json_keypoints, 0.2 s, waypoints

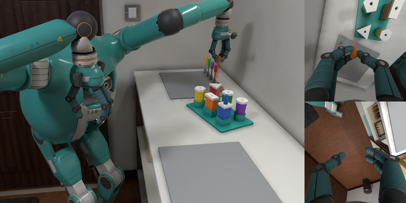R 401 -273 1069, 0 -1 -100, 95 31 0, 48, tips 0 -33 145, 12 32 147, -12 33 146. L 449 451 1058, 0 0 -100, -40 -92 0, 5, tips 0 10 145, 12 -13 146, -12 -10 146. Base. Camera 922 -712 1434, -53 73 -44, 81 59 1
{"right": {"points": [400.6, -272.6, 1188.5, 368.5, -283.9, 1068.5, 433.4, -262.5, 1068.5], "thumb": [0.0, -33.2, 145.2], "index": [11.5, 32.0, 146.6], "middle": [-11.5, 32.6, 146.2]}, "left": {"points": [448.1, 450.9, 1177.9, 443.6, 439.9, 1057.9, 453.4, 462.6, 1058.0], "thumb": [0.0, 10.4, 144.8], "index": [11.5, -12.5, 146.2], "middle": [-11.5, -10.4, 146.5]}, "base": [0.0, 0.0, 0.000]}

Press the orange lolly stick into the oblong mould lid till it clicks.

{"right": {"points": [400.5, -272.7, 1188.1, 368.4, -284.0, 1068.0, 433.3, -262.5, 1068.1], "thumb": [0.0, -33.3, 145.1], "index": [11.5, 32.3, 146.1], "middle": [-11.5, 32.3, 146.2]}, "left": {"points": [465.1, 399.2, 1183.9, 461.3, 389.6, 1064.0, 469.2, 408.0, 1063.9], "thumb": [0.0, 0.3, 140.5], "index": [11.5, -4.0, 143.2], "middle": [-11.5, -1.9, 143.3]}, "base": [-0.1, 0.0, 0.000]}
